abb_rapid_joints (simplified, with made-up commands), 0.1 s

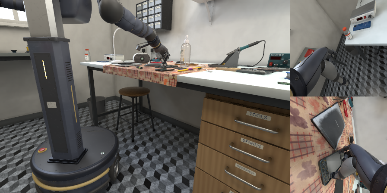R joints -56 17 43 121 22 -39 -14, 179 -571 776, -9 -50 -86, 99 -16 -1, 52, tips 15 1 125, 15 93 125, 6 43 74, -10 40 66, -21 39 59. L joints 62 86 -75 142 45 -65 65, 400 295 951, 0 0 -100, -100 0 0, 72, tips 15 12 123, 15 -106 124, 6 -44 74, -10 -40 66, -22 -39 59. Torso joints 701. Base. Camera -817 -515 856, 95 8 -29, 8 -100 0
T_ROB_R: MoveAbsJ [-56.0,16.6,42.9,121.1,22.3,-38.8,-14.4], v10, fine, tool0;
T_ROB_R: g_MoveTo 52.2;
T_ROB_R: Set_thumb [14.6,0.9,124.7];
T_ROB_R: Set_index [14.7,92.7,125.1];
T_ROB_R: Set_middle [6.4,43.4,74.3];
T_ROB_R: Set_ring [-9.9,39.7,65.8];
T_ROB_R: Set_little [-21.0,39.3,59.4];
T_ROB_L: MoveAbsJ [61.9,86.4,-75.3,142.1,44.7,-64.7,65.5], v10, fine, tool0;
T_ROB_L: g_MoveTo 71.6;
T_ROB_L: Set_thumb [15.2,11.9,123.0];
T_ROB_L: Set_index [15.0,-105.5,123.7];
T_ROB_L: Set_middle [6.3,-43.8,74.4];
T_ROB_L: Set_ring [-9.6,-40.2,66.0];
T_ROB_L: Set_little [-21.6,-39.2,59.4];
Set_torso [700.7];
Set_base [0.0,0.0,0.0];

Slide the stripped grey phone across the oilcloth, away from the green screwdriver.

T_ROB_R: MoveAbsJ [-56.6,18.2,43.1,119.7,26.4,-37.1,-18.4], v80, fine, tool0;
T_ROB_R: g_MoveTo 52.6;
T_ROB_R: Set_thumb [14.8,0.9,124.7];
T_ROB_R: Set_index [15.2,92.9,125.2];
T_ROB_R: Set_middle [6.4,43.7,73.9];
T_ROB_R: Set_ring [-9.9,39.7,65.5];
T_ROB_R: Set_little [-21.5,39.4,58.9];
T_ROB_L: MoveAbsJ [62.0,86.3,-75.2,142.0,44.6,-64.8,65.5], v10, fine, tool0;
T_ROB_L: Set_thumb [15.2,12.1,123.5];
T_ROB_L: Set_index [15.0,-105.6,124.0];
T_ROB_L: Set_ring [-9.7,-40.2,66.1];
T_ROB_L: Set_little [-21.4,-39.1,59.2];
